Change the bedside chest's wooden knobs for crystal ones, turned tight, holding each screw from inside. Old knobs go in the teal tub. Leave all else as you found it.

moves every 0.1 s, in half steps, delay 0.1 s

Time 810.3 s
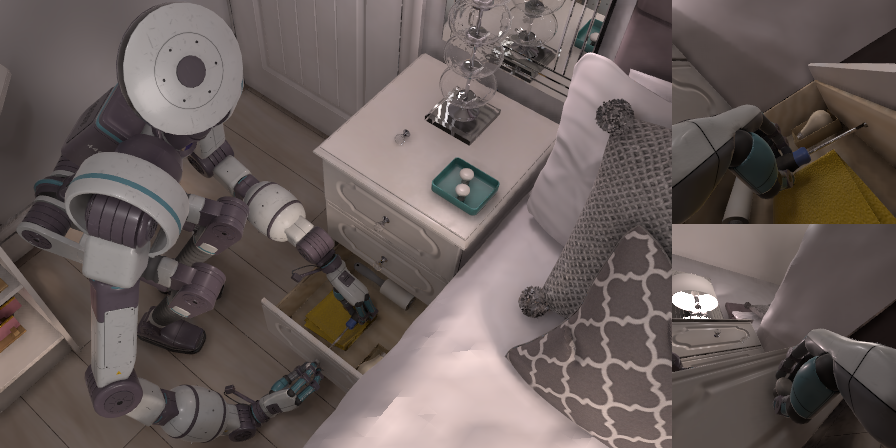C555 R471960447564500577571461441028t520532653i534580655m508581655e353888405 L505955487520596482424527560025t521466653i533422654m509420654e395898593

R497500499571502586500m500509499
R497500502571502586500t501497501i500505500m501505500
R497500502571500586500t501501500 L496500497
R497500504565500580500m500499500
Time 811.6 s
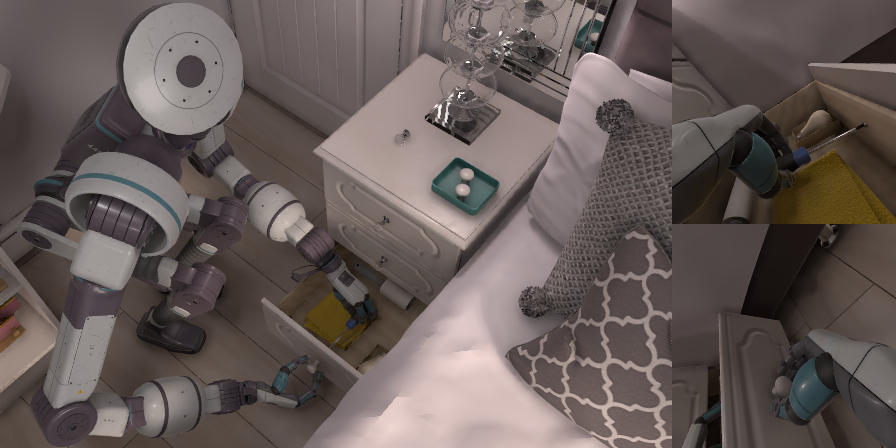C555 R470960447565500576558564450040t522528653i534588655m509588654e342871385 L505955487520596483424527559025t521466653i533422654m509420654e395898593

hold
hold
R500500500501500502500t500502501i500496500m500497501
Rt500504501i500494500m500496501
Rt500504500i500494500m500495500
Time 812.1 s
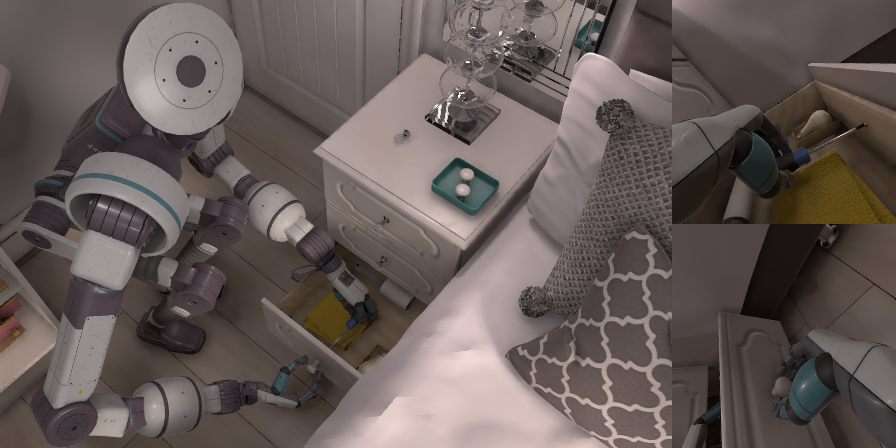C555 R470960447565500576558565450037t522529653i534586655m509587655e342871385 L505955487520596483424527559025t521466653i533422654m509420654e395898593

Rt500506500i500494500m500494500
Rt500505500i500494500m500494500
R500500500494500494500t500505500i500497500m500494500
R500500500471500464500t500506498i499496498m500497498
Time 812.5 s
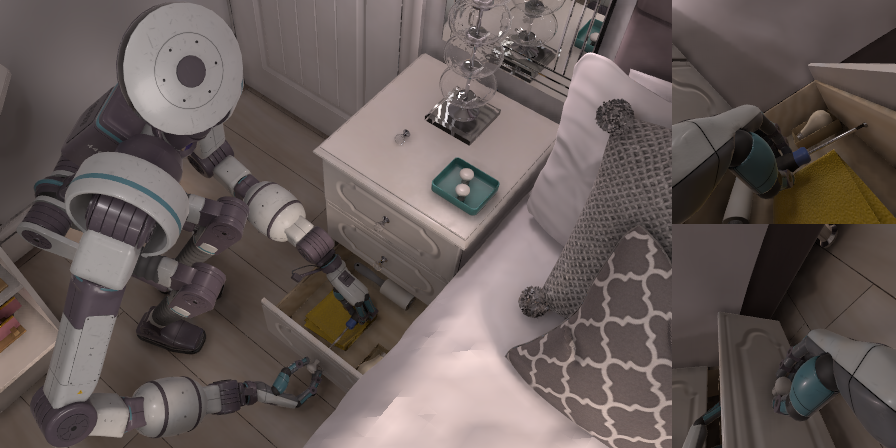C555 R470961447565500576558564450026t522534654i534580655m509580655e342871385 L505955487520596483424527559025t521466653i533422654m509420654e395898593

R500500500445500434500t502521493i498489496m499491495
R500500500433500421500t504534487i497483494m499485492
R499500498431502417500t504537485i497482494m499483492
R499500498432502414500i497482494m499483493
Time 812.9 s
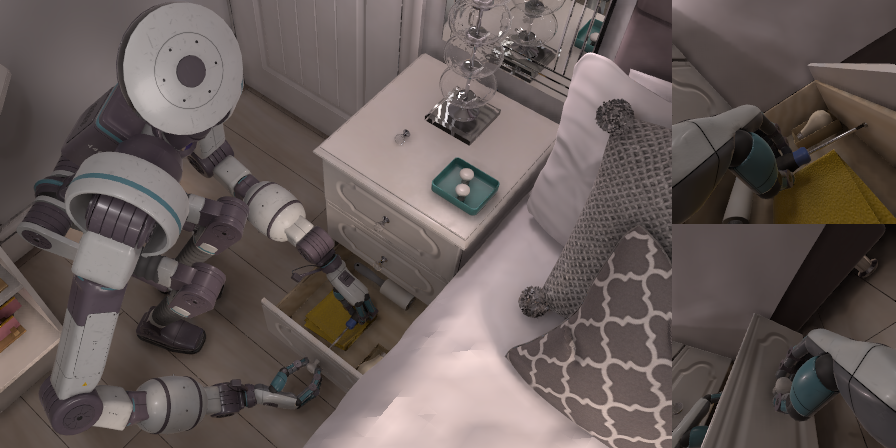C555 R470960447565501576576498435022t521537653i534578654m509579654e345882399 L505955487520596483424527559025t521466653i533422654m509420654e395898593

R499500498432500414500e577556553
R501500497431500417500t505536486
R500500496436500421500i498481494
R499500494460498449500
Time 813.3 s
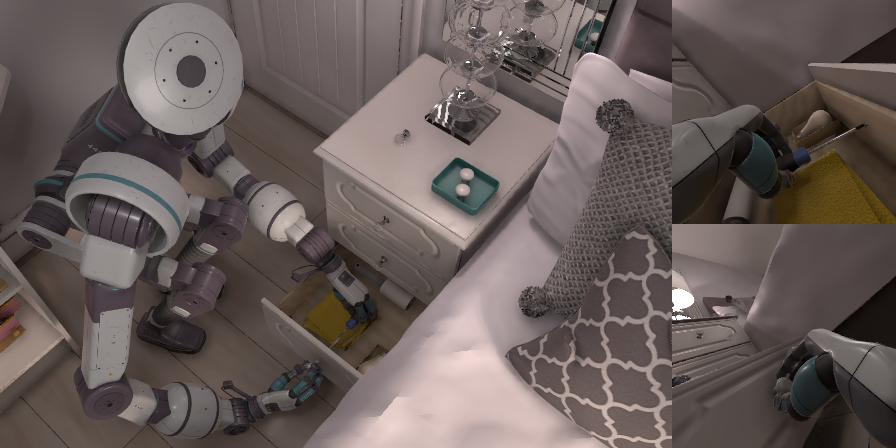C555 R470961447566501576557434451022t521537653i533578654m508579654e361892409 L505955487520596483424527559025t521466653i533422654m509420654e395898593

R498498492485498481500
R496498493
R495498491
hold
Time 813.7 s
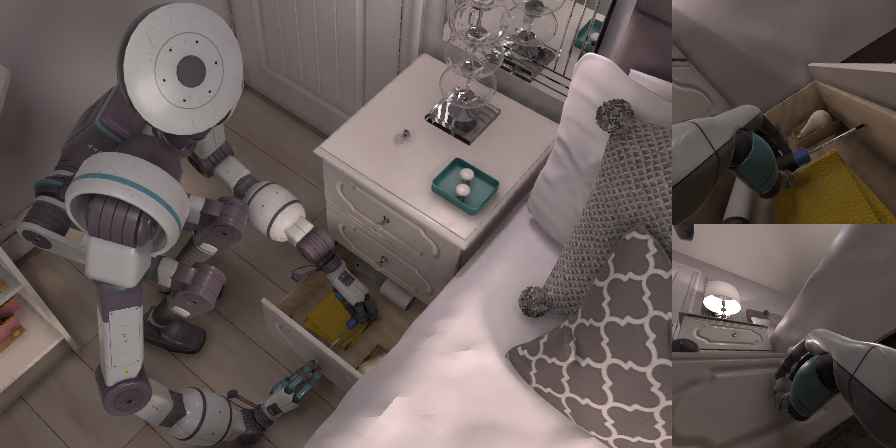C555 R470961447565500576547421460021t521537653i535577654m508578654e365893410 L505955487520596483424527559025t521466653i533422654m509420654e395898593

R495498491
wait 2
R496498493t502519494i498491497m500491496
R500498496t500500499i500500501m500499500
Rt500499500i500501500m500501500
R499500498506500506500
R500500500528500535500t500501500i500501499m500501500
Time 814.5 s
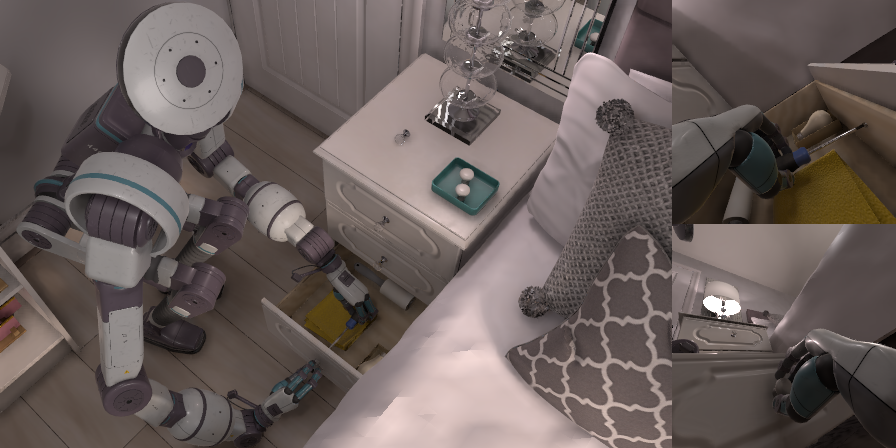C555 R471961447565500576550425457026t521533653i535578655m508580654e364893410 L505955487520596483424527559025t521466653i533422654m509420654e395898593

R500500500555500566500t500501500i500501500m500501500
R499498498567500579500t500497500i500505500m500505500 L497500499
R499498498571500582500t500493500i499509500m501509500
R499500498570502585500t501493500m501507500
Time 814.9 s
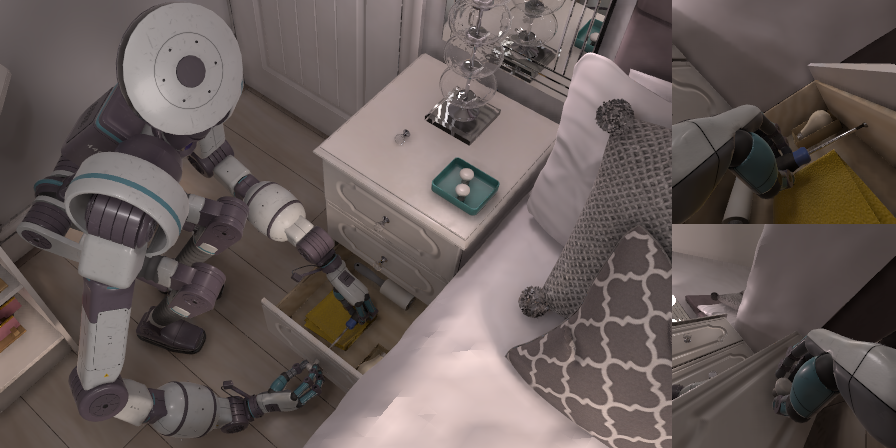C555 R471960447564499577575480437034t521530653i535583655m508585654e349885402 L505955487520596482424527559025t521466653i533422654m509420654e395898594

R498500501570502585500t501497500i499504500m501503500
R497498502570500585500t501500500i499501500
R497498502565500580500t500502500
R497498502538500552500
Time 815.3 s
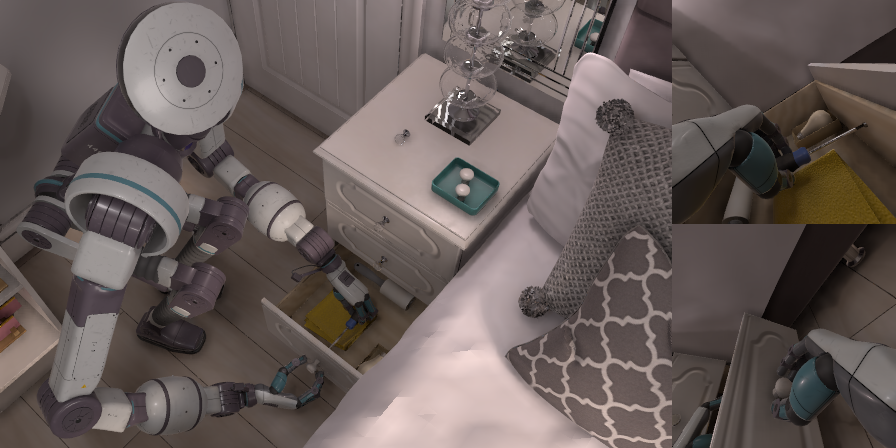C555 R470960447565499576560562449040t522528653i534588654m509588654e342873387 L505955487520596483424527559025t521466653i533422654m509420654e395898593

L498500497
R500500500499498503500
hold
R502502499500500500500
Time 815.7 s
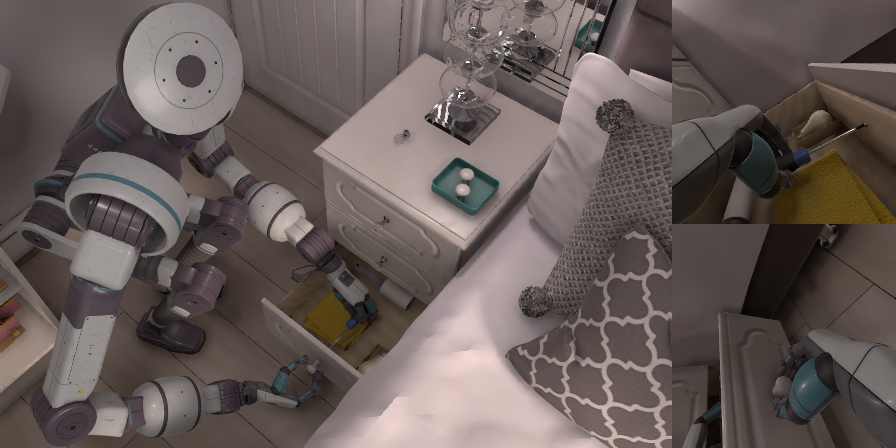C555 R470960447565500576558564450039t521528653i534588654m509588654e342871385 L505955487520596483424527559025t521466653i533422654m509420654e395898593

R500500500
Rt500502500i500499500m500498500
Rt500505500i500495500m500495500
R502500499501500502500m500495500
Rt500504500i500495500m500495500
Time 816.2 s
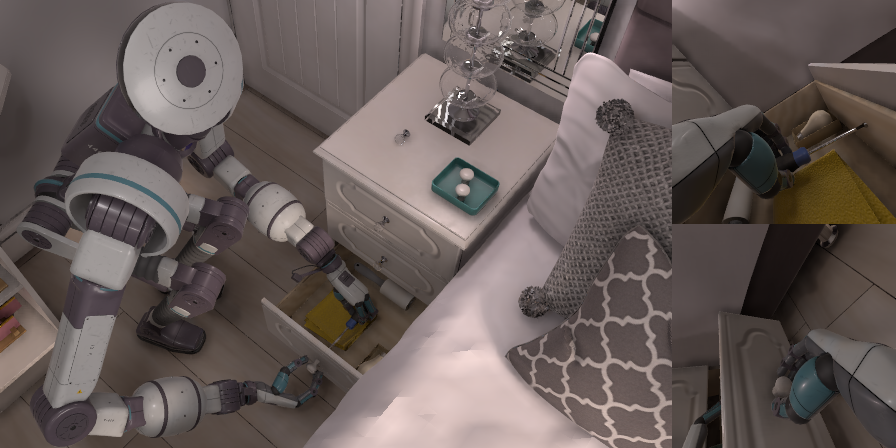C555 R470960447565500576558565451031t522532653i534584655m509584654e342871385 L505955487520596483424527560025t521466653i533422654m509420654e395898593

R500500500500500500500t500504500i500495500m500495500
Rt500504500i500495500m500495500
R500500500494500494500t499500500i500499500m500499500
R500500500471500464500t501513496i499494498m500494497
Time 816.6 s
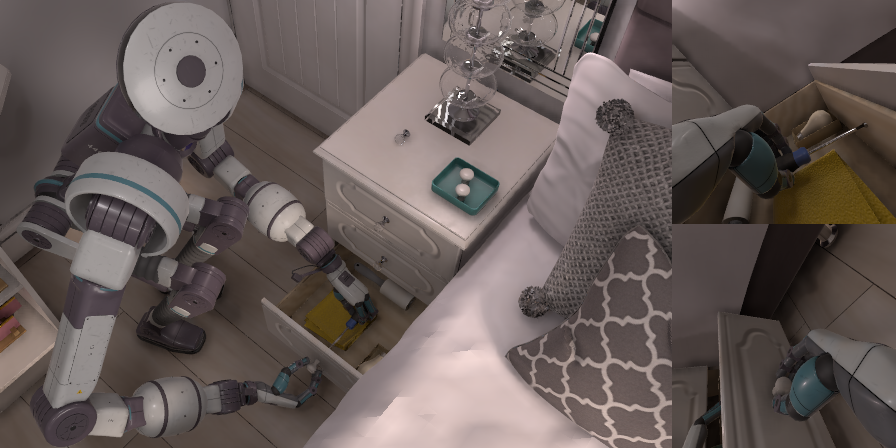C555 R470960447565500576558564450026t522534654i534580655m509581655e342871386 L505955487520596483424527560025t521466653i533422654m509420654e395898593

R500500500445500434500t503527491i498487496m499488494 Lm500516494
R500500500433500421500t504537485i498483494m499483492e518556570
R499500498430502415500
R499502498432500414500t503535486i497483494m499482492
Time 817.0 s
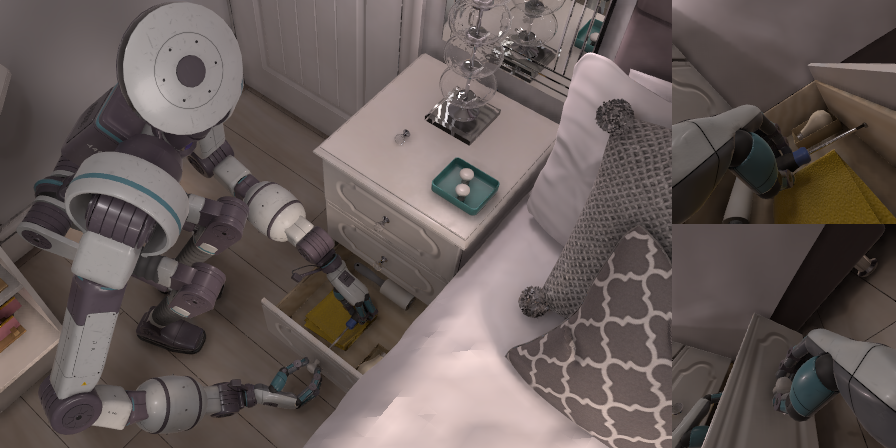C555 R470960447564501577576508436022t522537652i534578654m508580654e345882399 L505955487520596483424527559025t521466653i533422654m510420654e395898593

R502502499432500414500
R503500501430500415500t503534487
R499500503436500421500
R499500498460498449500
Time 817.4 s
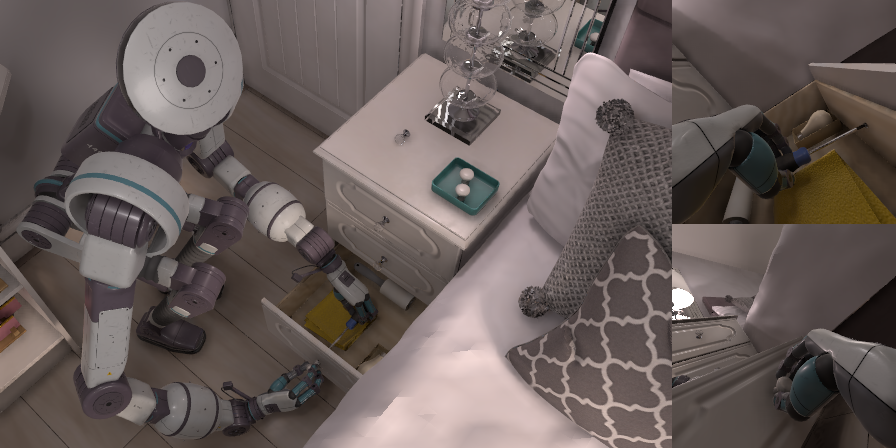C555 R470960447566501575553428455021t522538652i534578654m507580654e360892410 L505955487520596483424527559025t521466653i533422654m510420654e395898593

R498500497
R498500497
R496500497t502532488i497484495m501483493
Rt501525492i498488496m501486495
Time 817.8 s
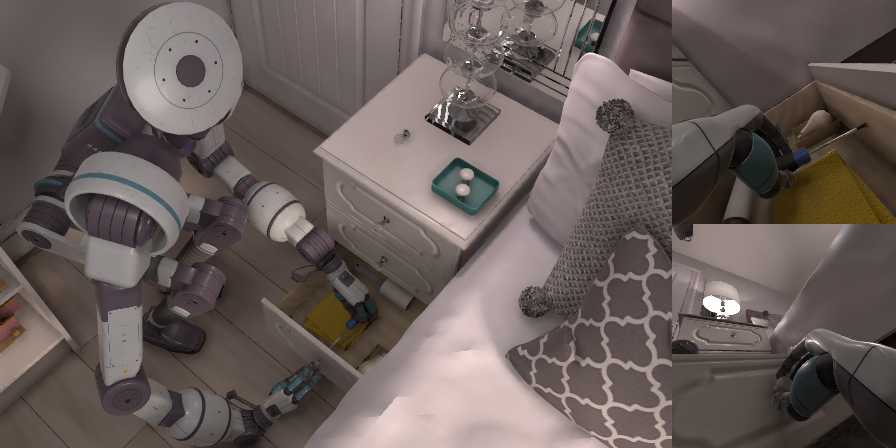C555 R470960446565500576547421460021t522538652i534578654m508580654e364893410 L505955487520596483424527559025t521466653i533422654m510420654e395898593

Rt501524492m500487495
L497500499
hold
R498500497501500502500
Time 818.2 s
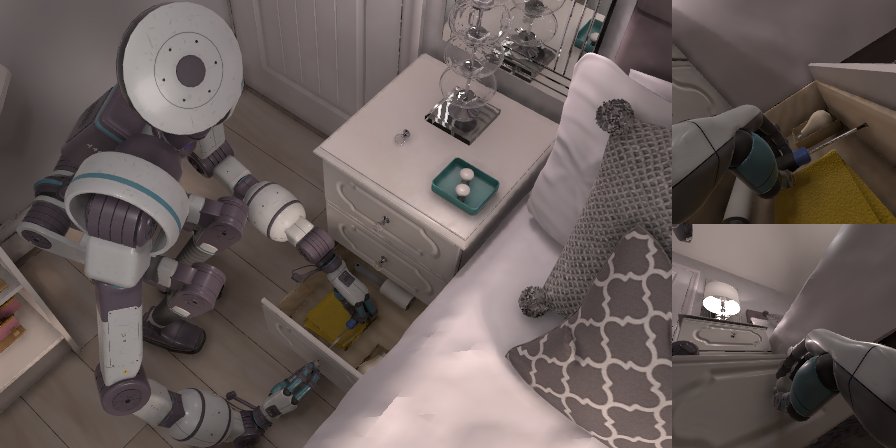C555 R469960446565500576547421460022t522537652i534578654m508580654e364893410 L505955487520596483424527559025t521466653i533422654m510420654e395898593

R491494484508500510500 L496502497
R484488470515500519500
R481474462519502526500t501526491m500485494
R487460464517504531500e426450445
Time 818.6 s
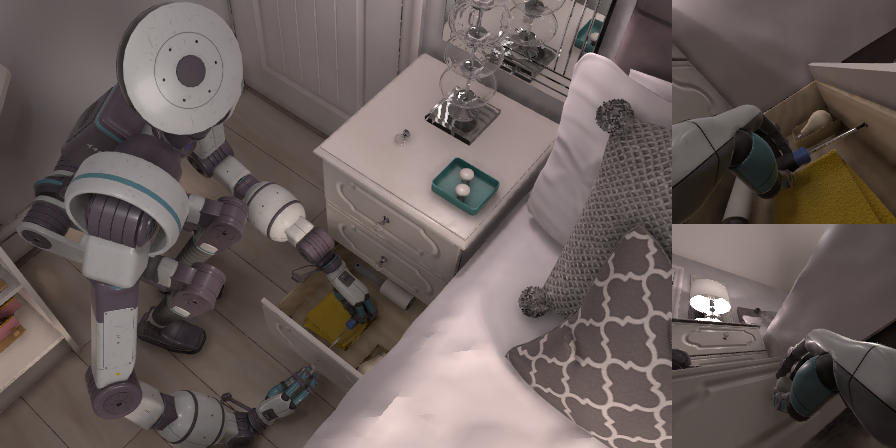C555 R467958441565501576556432453022t522537652i534578654m508580654e356889405 L505955487520596483424527559025t521466653i533422654m510420654e395898593

R498438471512508534500t502529489i498486495m500484493e414436436 L497500499
R510420481508510535500t502533488i497484495m500482493
R516410487504512537500t503534487i497483494m500481492
R517406489504512537500
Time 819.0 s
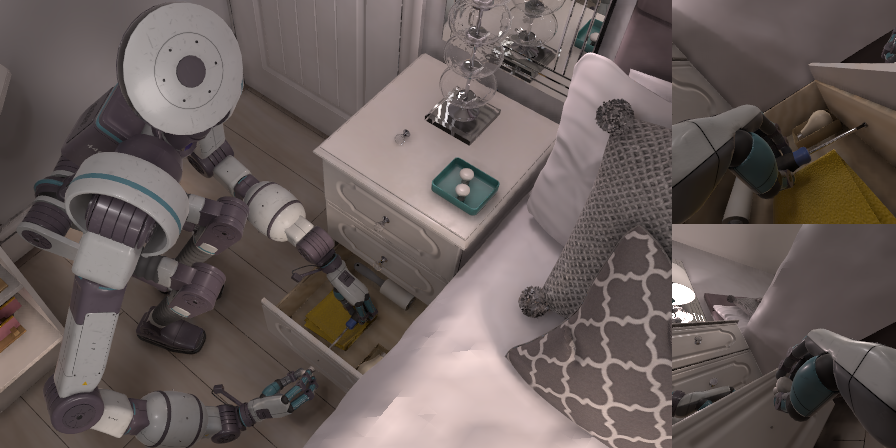C555 R469941436568516572570454444022t522537652i534578654m509580654e338874392 L505955487520596482424527559025t521466653i533422654m510420654e395898593

R517406489504510537500
R519404489502510536500
R528398496499510535500
R532392505497508531500
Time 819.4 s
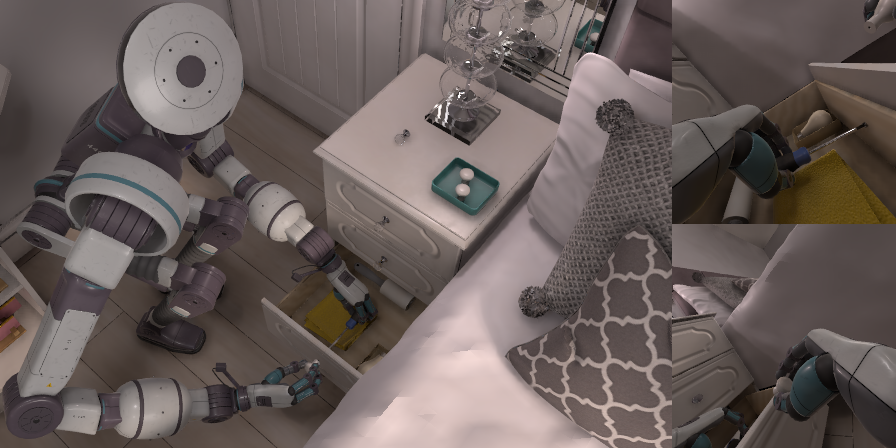C555 R474921434566533568575475439022t522537652i534578654m509580654e323862389 L505955487520596482424527559025t521466653i533422654m510420654e395898593

R538392515492502523500
R543394524488498516500
R549398530485496510500
R552406533483496507500
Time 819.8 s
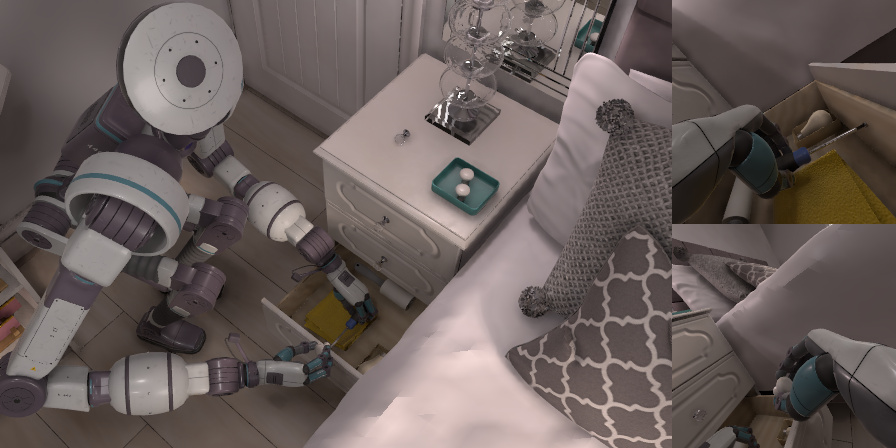C555 R482902439560545566579479442022t522537652i534578654m509580654e317868404 L505955487520596482424527559025t521466653i533422654m510420654e395898593

R547426527486496503500
R538442520490496503500
R534452516492496502500 L496500497
R536452515491496500500t502531489i497485495m499483493
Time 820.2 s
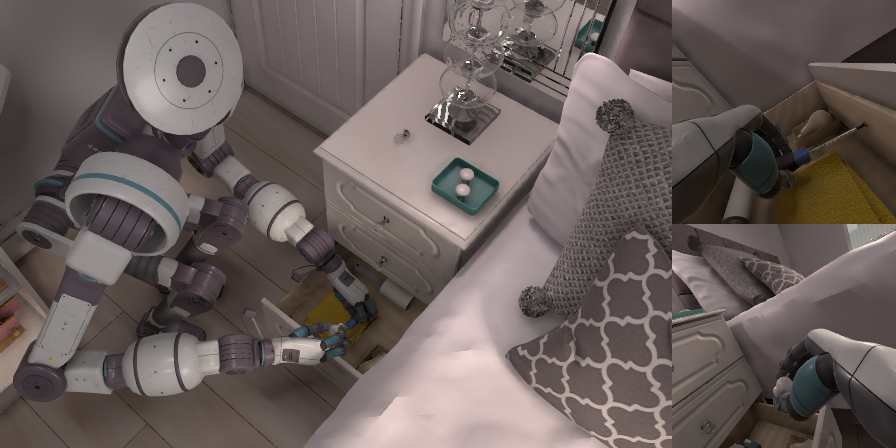C555 R491889443557552564581477446022t522537652i534578654m509580654e325879413 L505955487520596483424527559025t521466653i533422654m510420654e395898593

R538454515492496502500t503535487i497484495m499481492
R543454515492496502500t502529490i497487496m499484494e563530490
R544454512492496502500t501526491i498488496m500485494e569528484
R544452512490494503500t502529490i497486495m500483493e573528487
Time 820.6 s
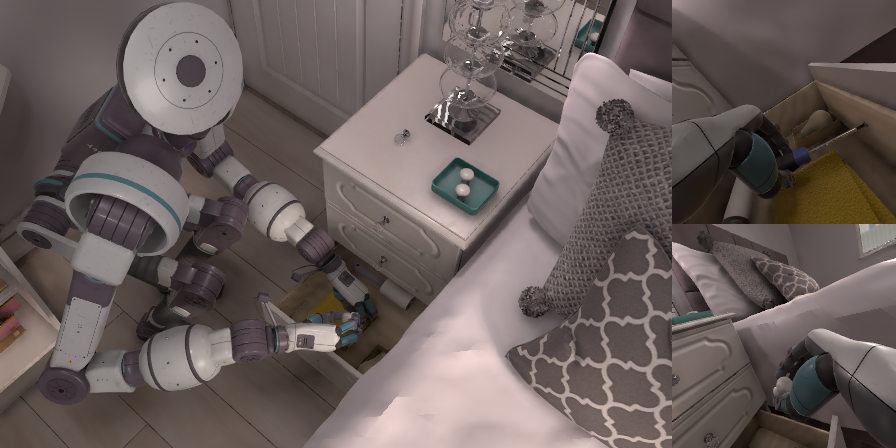C555 R501878446554558562583475451022t522537653i534578654m509580654e338885412 L505955487520596483424527559025t521466653i533422654m510420654e395898593

R544452514490496503500t501524492i498488496m500486494e578528489 Lt505461485
R548452512492496502500e585526485
R550454511492496502500t502526491i498488496m499485494
R548454512492496502500t501525492 L498500497
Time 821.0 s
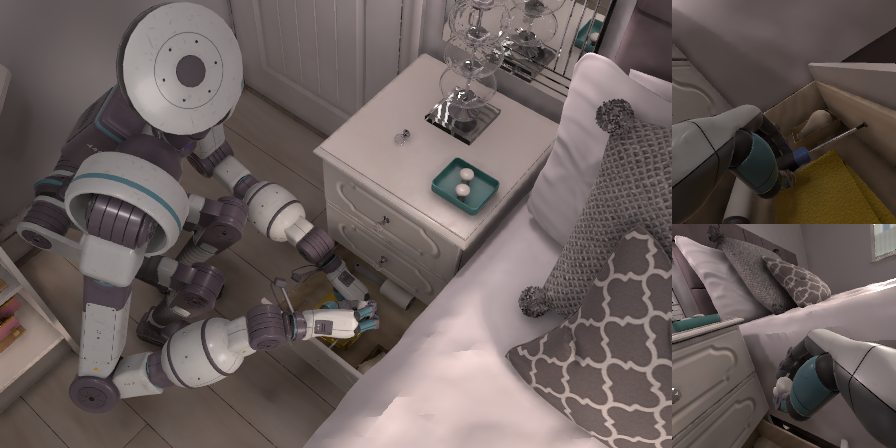C555 R510869449551562560585474455022t522537653i534578654m509580654e356891410 L505955487520596483424527559025t521466653i533422654m510420654e395898593

R544452517490496503500t501524492i498489496m500486494
R541452521490496503500
R539452522492496502500t502526491i498488496m500485494
R538454523492494502500
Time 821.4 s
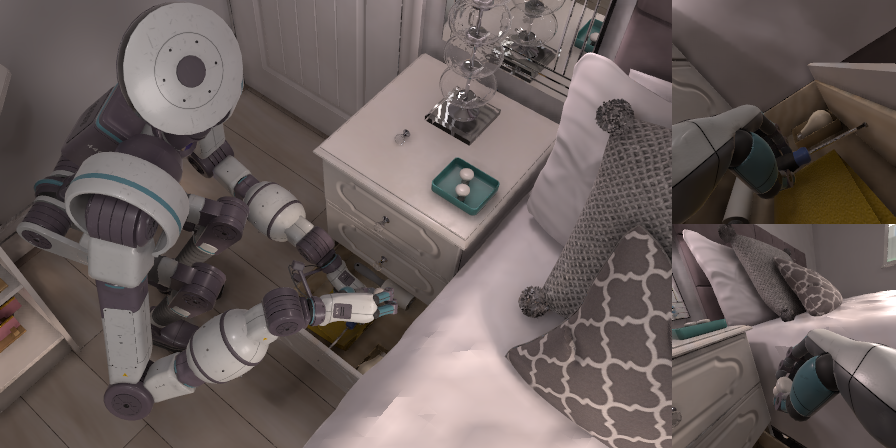C555 R520858453548567557587473459022t522537653i534578654m509580654e376894407 L505955487520596483424527559025t521466653i533422654m510420654e395898593

R534454524492494502500t501524492i497489496m499486494 L497500499
R530452525490496503500t502526491i497488496m499485494
R526452527490496503500t502525492 L496500497
R527450528490496503500t502526491
